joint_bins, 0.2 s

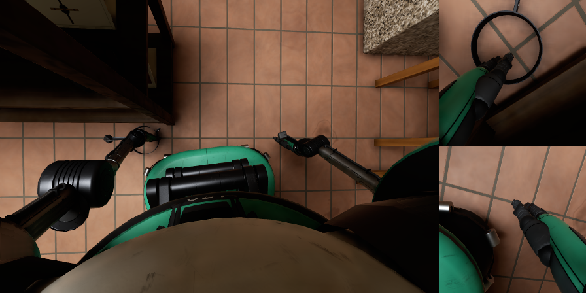R joints -9 44 -23 89 33 -42 50, 156 -308 210, -60 34 -72, 63 -36 -69, 30, tips 56 104 74, 27 143 97, 4 153 102, -17 145 98, -39 123 85. L joints 34 6 -7 16 51 -8 131, 387 274 84, 79 -10 -61, 60 -7 79, 30, tips 56 -104 74, 27 -144 97, 4 -153 102, -17 -144 98, -40 -122 85. Torso joints 18. Base. Head -8 62. Camera 249 -9 962, -2 -7 -100, -12 -99 7

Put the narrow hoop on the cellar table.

128 128 128 128 128 128 128 78 128 128 128 128 128 128 128 128 128 128 128 128 128 128 128 130 128 127 124 138 129 119 78 128 128 128 128 128 128 128 128 128 127 128 127 128 128 128 128 122 88 128 128 128
